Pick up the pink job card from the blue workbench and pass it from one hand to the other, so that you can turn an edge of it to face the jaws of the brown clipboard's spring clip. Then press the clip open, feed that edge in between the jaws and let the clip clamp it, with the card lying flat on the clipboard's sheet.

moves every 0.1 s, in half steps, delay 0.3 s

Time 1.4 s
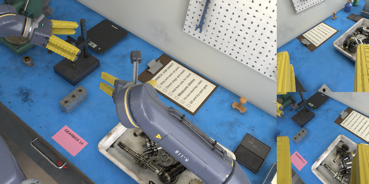C551 R505664391491562578599516499111e574667301 L461680449589543514517497402110e338697467

hold
L501504498498500501500
L505520490493502504500
L510546478482504510500e509506502
L514574462470506517500e513508502
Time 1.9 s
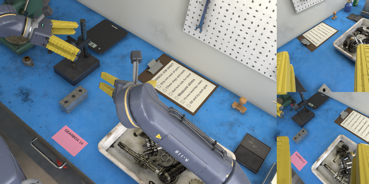C551 R505664391491562578599516499111e574667302 L461681449589543514517497402110e338697467

L513598446459506525500e521514502
L511616430451506533500e528518502
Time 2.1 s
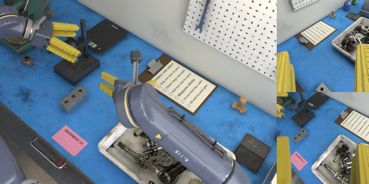C551 R505664391491562578599516499110e574667302 L462684448588546512516493402110e339698467

L502628416447508539500e530520504
L492630404445506541500e532520501
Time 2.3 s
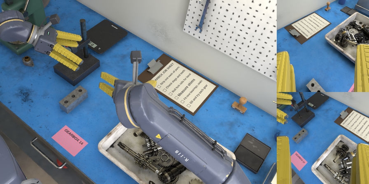C551 R505664391491562578599516499110e574667302 L463693443585553503515482403110e340699468

L481624401447504545500e532520501
L472610404451502546500e532520501
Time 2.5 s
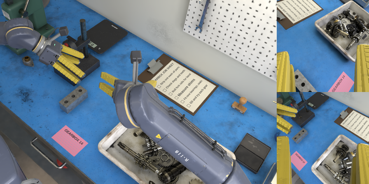C551 R505664391491562577599516499110e574667302 L464706435577563490516466407110e343701468

L465596410457502544500e529518500
L465578423464502540500e525514501
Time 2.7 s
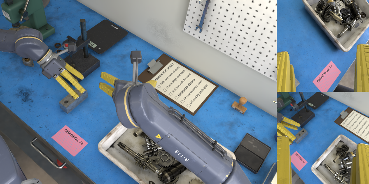C551 R505664391491563577599516499110e574667302 L463720424567570475521450416110e346704468

L470558440472500533500e521510500
L477538459482500524500e516508499
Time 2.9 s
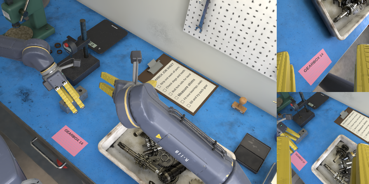C551 R505664391491563577599516499110e574667302 L460732414554575462530440426110e349706468

L487518479491502513500e508504500
Le504500501
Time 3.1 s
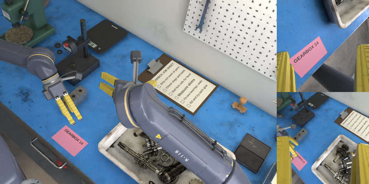C551 R505664391491562577599516499110e574667302 L456740406543576452539436433110e352708468

hold
L500500500500500500500
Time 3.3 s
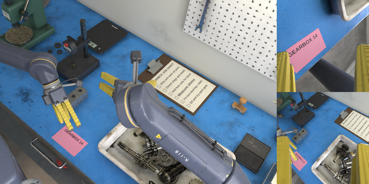C551 R505664391491562578599516499110e574667302 L454743402537577448543436437110e353709467

hold
L500502500500500500460
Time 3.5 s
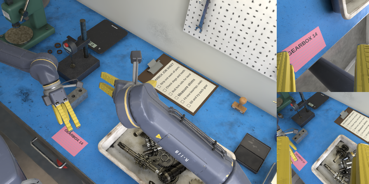C551 R505664391491562578599516499110e574667302 L454743402537577447544436437110e354709468

L502506499500500500460
L503512497499500498460
L503518495498500499500
L503522495498500499460
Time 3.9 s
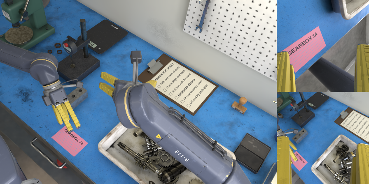C551 R505664391491562578599516499110e574667301 L454743402537577447544436437110e354709467

L505524494499500498460
L505524494499500498460
